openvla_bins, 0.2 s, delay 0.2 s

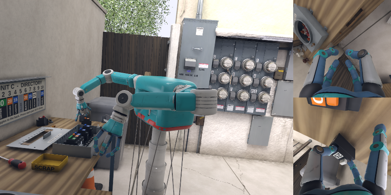R -524 149 1587, 3 89 46, -92 -16 36, 38, tips 0 -25 121, 90 0 113, 0 26 122, -90 0 113. L -165 205 719, -40 91 -12, -2 13 99, 27, tips 0 21 123, 21 0 123, 0 -20 123, -21 0 123. Base. Camera 521, 9 -98 -17

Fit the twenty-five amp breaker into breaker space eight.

129 121 126 128 128 129 46 128 128 128 127 128 129 128 128 128 130 128 130 128 128 128 128 128 128 57 128 128 128 128 128 128 128 128 128 128 128 128 128 128 128
